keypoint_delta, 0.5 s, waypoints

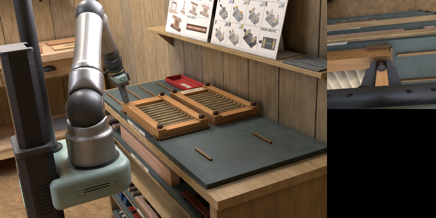R -214 561 1800, 18 98 8, -42 0 91, 20. Base. Camera 640, -3 33 94, 100 8 0

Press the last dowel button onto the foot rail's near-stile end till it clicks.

R500504500505499490496499510 B500500500
